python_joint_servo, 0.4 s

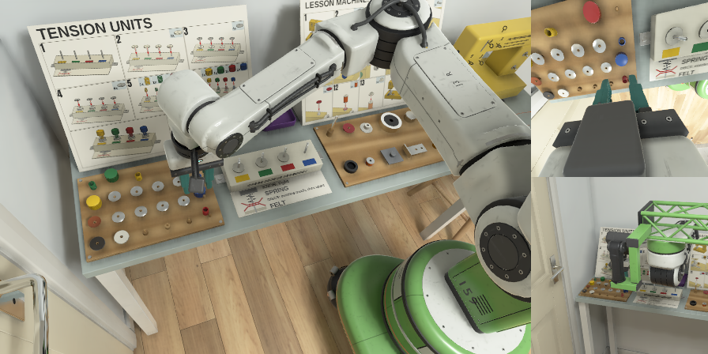R joints 95 93 -101 118 88 -79 110, 668 -342 82, 0 1 -100, -100 -5 0, 34. Torso joints 369. Base. Camera 722 42 704, -26 -49 -83, -95 30 12
arm.servo_j([1.664, 1.625, -1.770, 2.059, 1.532, -1.371, 1.919])
arm.gripper.move(0.034)
torso.move(0.369)
base.move(0.000, 0.000, 0.000)

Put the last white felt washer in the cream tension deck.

arm.servo_j([1.399, 1.588, -1.748, 1.834, 1.545, -1.393, 1.961])
torso.move(0.370)
